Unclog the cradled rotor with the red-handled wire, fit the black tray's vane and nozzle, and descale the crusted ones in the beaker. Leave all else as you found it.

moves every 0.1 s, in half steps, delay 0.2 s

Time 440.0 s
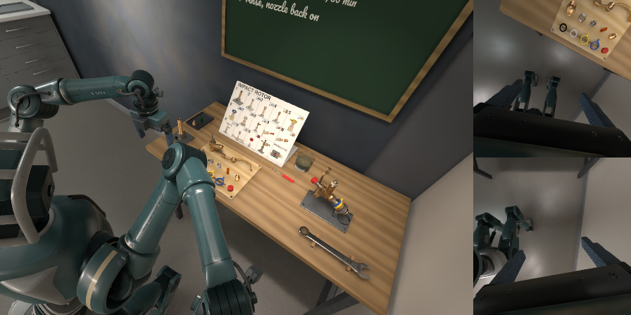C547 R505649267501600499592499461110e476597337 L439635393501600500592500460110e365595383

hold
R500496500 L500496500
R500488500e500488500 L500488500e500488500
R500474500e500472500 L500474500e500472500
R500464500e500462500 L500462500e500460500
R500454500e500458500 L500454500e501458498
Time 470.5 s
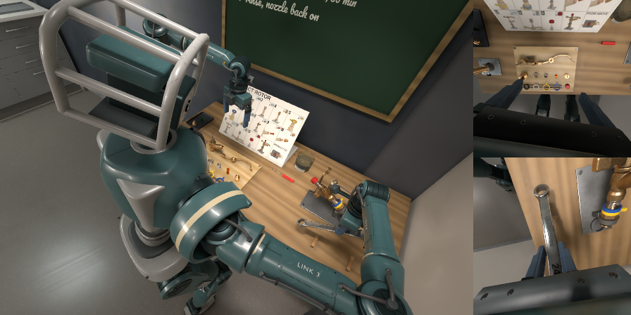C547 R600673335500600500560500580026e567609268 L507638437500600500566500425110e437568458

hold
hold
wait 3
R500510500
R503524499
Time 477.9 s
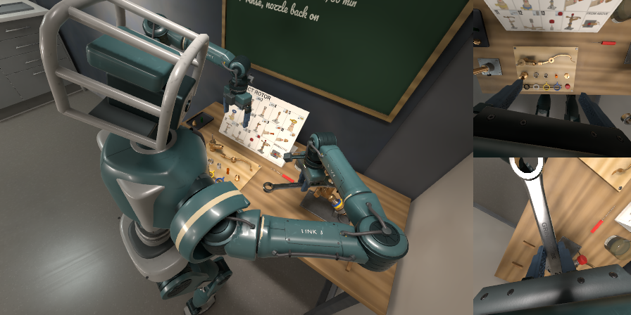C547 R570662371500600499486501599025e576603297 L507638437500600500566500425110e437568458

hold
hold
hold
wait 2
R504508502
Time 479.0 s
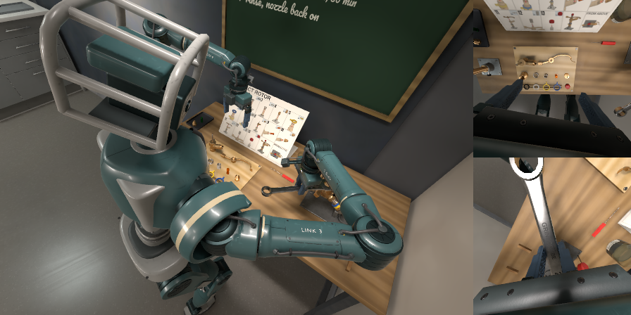C547 R570670373500600500484500599025e576606298 L507638437500600500566500425110e437568458

hold
R500500500
hold
hold
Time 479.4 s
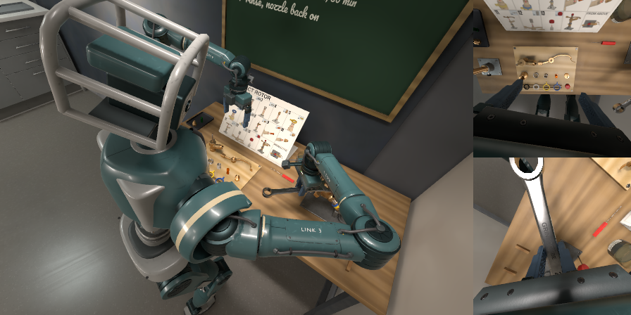C547 R571672373500600500484500599025e576607299 L507638437500600500566500425110e437568458

R502498501
R505498503
R509498505
R511498505
R511498505
R512498506
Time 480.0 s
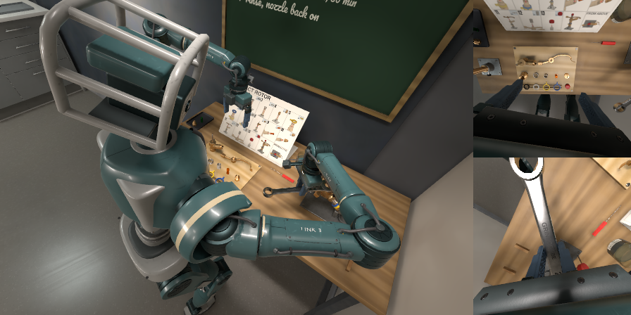C547 R573672374500600500485500599025e576607300 L507638437500600500566500425110e437568458

R512498506
R511498505500500500500
R509498505
R509498505
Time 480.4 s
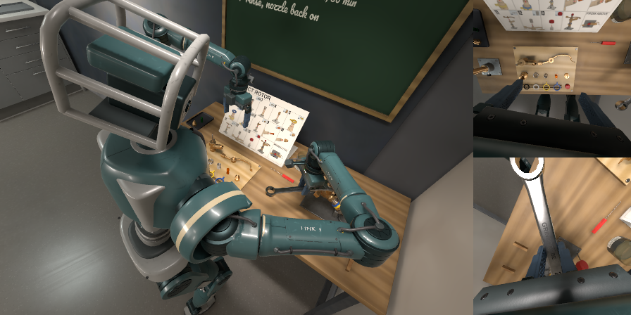C547 R575672375500600500485500599025e576607301 L507638437500600500566500425110e437568458

R511498505
R515498505
R519498507
R512498504
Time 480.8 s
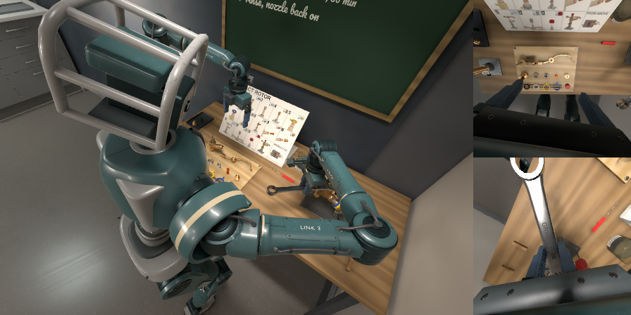C547 R576672376500600500486500599025e576607301 L507638437500600500566500425110e437568458

R504498502
hold
hold
R504498496500494500500
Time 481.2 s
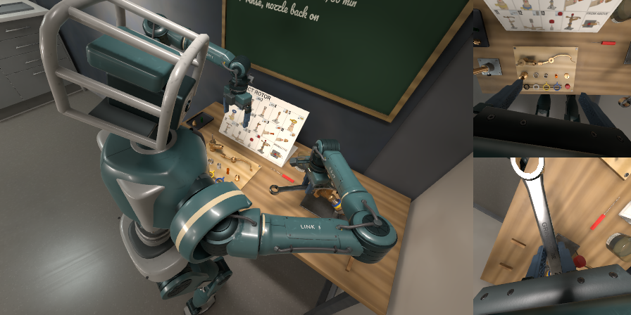C547 R578672376500600500485500599025e576607302 L507638437500600500566500425110e437568458

R505498489500486500500
R508498479500478500500
R512496472499472497500
R513496466499468497500
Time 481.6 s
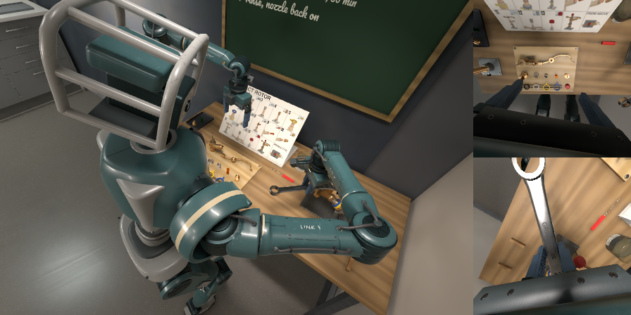C547 R579672376499600501480499598026e576608300 L507638437500600500566500425110e437568458

R515496465498468499500
R516496468496470498500e497492479
R516496472498470499500e497492476
R517496475499470497500e497498476
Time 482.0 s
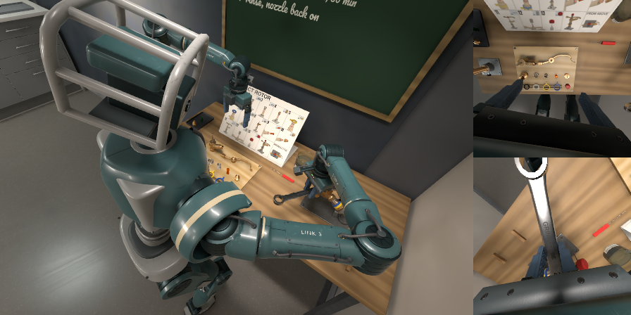C547 R580672371499600501462499593025e576608296 L507638437500600500566500425110e437568458

R518496478499472497500e497500480
R515496483501478498500e497498487
R510498489501484498500
hold
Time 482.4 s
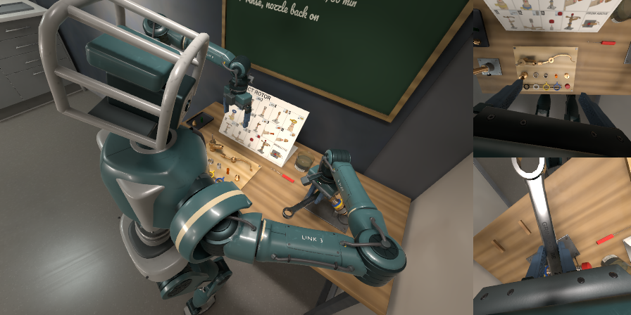C547 R584672364499600499441500581025e575607290 L507638437500600500566500425110e437568458

R503498499
hold
hold
R489496486
R479496471
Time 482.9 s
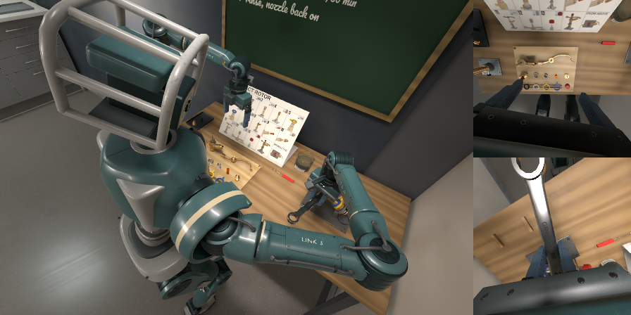C547 R585672363500600500438500578025e575607290 L507638437500600500566500425110e437568458

R469494460500502500500
R466490456499504502500
R480482465500510500500
R497478476500518500500
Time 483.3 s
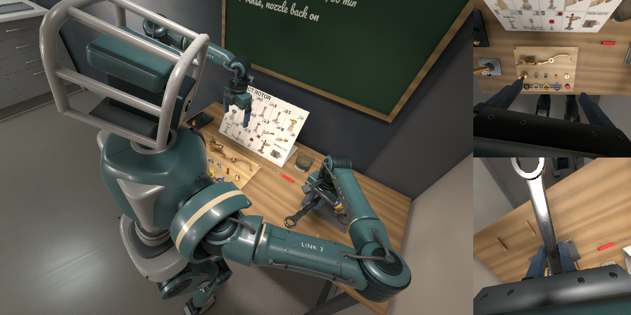C547 R581672358500600500438500578025e573607284 L507638437500600500566500425110e437568458

R519496476500530500500
R535520471500542500500
R546542463499554502500
R550554458500564500500
